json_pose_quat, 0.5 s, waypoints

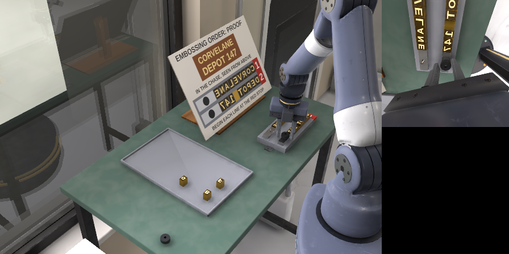R 257 -326 47, 0 0 -100, -100 -2 0, 31. Base. Camera 212 780 874, 25 -76 -60, -95 -30 -2
{"arm": {"position": [0.257, -0.326, 0.047], "rotation": [0.001, 0.714, -0.700, 0.000], "gripper": 0.031}, "base": [0.000, 0.000, 0.000]}

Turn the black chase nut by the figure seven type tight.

{"arm": {"rotation": [0.001, 0.813, -0.582, -0.001], "gripper": 0.021}}
